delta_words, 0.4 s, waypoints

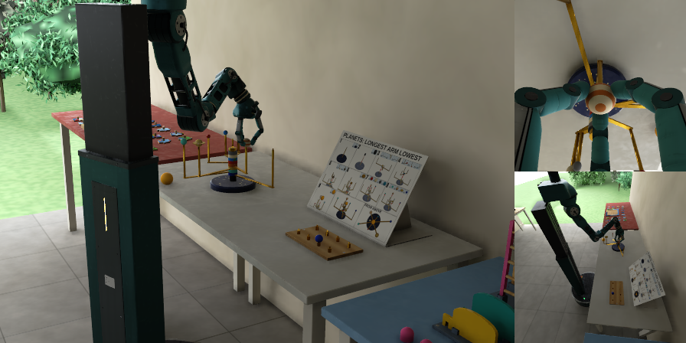R -39 564 2337, -1 100 0, -100 -1 1, 25, tips 0 -21 151, 18 11 151, -18 10 151. Base. Camera 769, 0 28 96, 100 0 0

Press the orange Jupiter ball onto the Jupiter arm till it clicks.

R down 4 tipaway 0 close 14t500519491i476486486m525486485
